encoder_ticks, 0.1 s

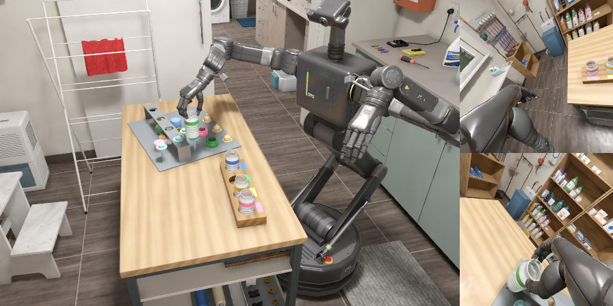R joints 104 52 -89 105 -117 72 -123, 562 -225 239, 12 -1 -99, 99 0 12, 39, tips 15 18 124, 24 72 125, 6 74 125, -10 42 56, -22 42 51. L joints 96 89 -53 126 85 -98 47, 349 397 317, 0 0 -100, -97 -24 0, 96, tips 15 12 123, 21 -106 124, 4 -106 125, -13 -107 122, -28 -104 102. Torso joints 276. Base. Camera 1201 980 950, -47 -69 -55, -82 57 -2
3230,2637,1037,3238,715,2866,648,39,15,18,124,24,72,125,6,74,125,-10,42,56,-22,42,51,3142,3057,1440,3476,3010,931,2587,96,15,12,123,21,-106,124,4,-106,125,-13,-107,122,-28,-104,102,276,0,0,2048

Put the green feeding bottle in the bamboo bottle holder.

3232,2557,1050,3255,720,2887,684,25,16,40,119,23,62,123,6,62,122,-10,42,57,-21,42,51,3143,3057,1441,3476,3010,930,2587,96,15,12,123,21,-106,124,4,-106,125,-13,-107,122,-28,-104,102,276,0,0,2048
